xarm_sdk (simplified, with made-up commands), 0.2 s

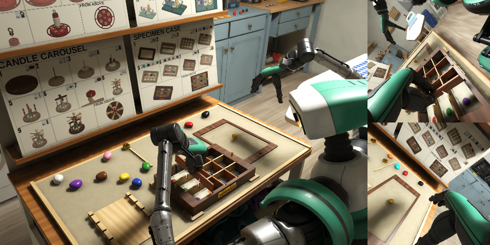R 497 -255 185, 2 1 -100, 100 1 2, 96, tips 15 -12 123, 21 106 124, 4 106 125, -13 107 122, -28 104 102. L 476 169 84, 17 -9 -98, 6 99 -8, 0, tips 16 -39 125, 25 -53 126, 7 -54 126, -10 -43 56, -22 -42 51. Base. Camera -51 763 709, 60 -62 -50, -72 -70 1
right.set_servo_cartesian([497.2, -255.0, 185.5, 179.1, -0.4, 90.5])
right.set_gripper_position(850)
right.move_thumb(15.0, -12.1, 123.1)
right.move_index(21.1, 105.7, 124.2)
right.move_middle(4.0, 106.3, 125.3)
right.move_ring(-12.5, 106.8, 121.6)
right.move_little(-28.2, 104.4, 102.2)
left.set_servo_cartesian([475.6, 169.3, 84.2, -175.1, 9.9, 177.3])
left.set_gripper_position(0)
left.move_thumb(15.9, -39.2, 124.8)
left.move_index(24.8, -52.7, 125.8)
left.move_middle(7.2, -53.6, 125.7)
left.move_ring(-10.5, -42.9, 55.6)
left.move_little(-22.0, -41.5, 50.9)
base.move(0.0, 0.0, 0.0)

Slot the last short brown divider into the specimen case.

right.set_servo_cartesian([497.2, -254.9, 185.5, 179.1, -0.4, 90.5])
right.move_thumb(14.9, -11.9, 123.1)
right.move_index(21.1, 105.6, 124.2)
right.move_middle(3.9, 106.2, 125.3)
right.move_ring(-12.6, 106.7, 121.6)
right.move_little(-28.2, 104.3, 102.2)
left.set_servo_cartesian([475.9, 168.5, 84.2, -175.0, 10.6, 177.0])
left.move_thumb(19.4, -55.1, 119.3)
left.move_index(22.1, -43.6, 122.7)
left.move_middle(5.3, -47.3, 121.7)
left.move_ring(-10.3, -42.8, 55.5)
left.move_little(-21.5, -41.5, 50.9)
